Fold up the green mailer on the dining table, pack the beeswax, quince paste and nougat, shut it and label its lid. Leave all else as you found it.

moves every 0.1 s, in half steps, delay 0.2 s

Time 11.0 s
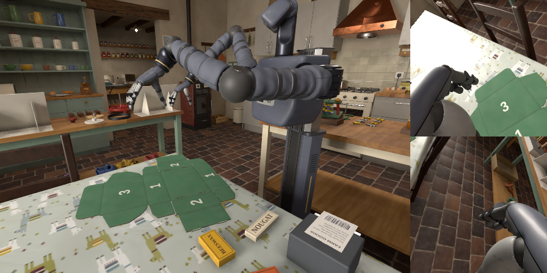C518 R464548562500600500406500466096t515488623i521606624m504606625r487607622l472604602e547449585 L448529438500600500594500534096t515512623i521394624m504394625r487393622l472396602e521509390

R501500502
L501500504
R501500502
hold
hold
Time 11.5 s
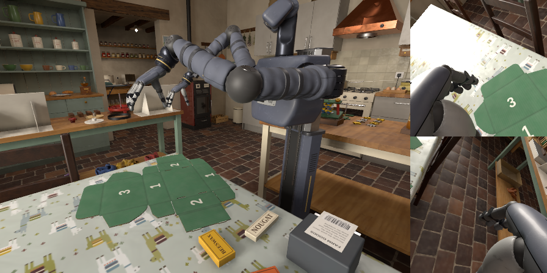C518 R461548558500600500407500463096t515488623i521606624m504606625r487607622l472604602e542449583 L450529434500600500593500537096t515512623i521394624m504394625r487393622l472396602e525509387

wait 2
Li498500500m500512501r500507501l500501501
Li496500500m500543488r500533498l502518507
Li495500500m501559464r502562474l505549500
Lm502546454r502556453l507563474
Li498500500m502522464r503533451l505546452
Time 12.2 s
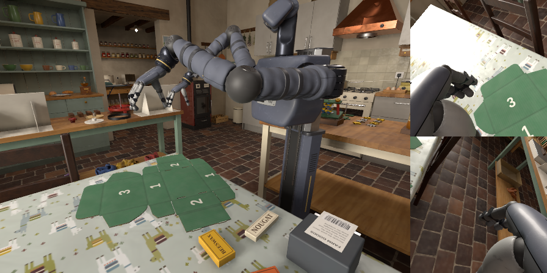C518 R461548558500600500407500463096t515488623i521606624m504606625r487607622l472604602e543450583 L450529434500600500593500537089t515512623i518395624m504422621r487414622l473405607e525509387

Lm501505484r502508471l503518460
Lm501502493l500501479
Lm500500495l501500497
Rm500499500 Lr500499496l501499497
Ri498500500m500488501r500494501l500499500
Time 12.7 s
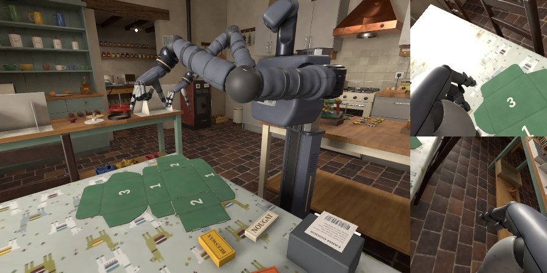C518 R461548558500600500407500463096t515488623i521606624m504606625r487607622l472604602e543450583 L450529434500600500593500537072t515512623i516395624m506457577r490461570l478462562e525509387

Ri496500500m500457488r500467498l502482507
Ri495500500m502442464r502438474l505451500 Ll500500499
Rm502454454r502443453l507437475 Lr500500499
Ri498500500m502478464r503467451l505454453
Rr502492471l503482460
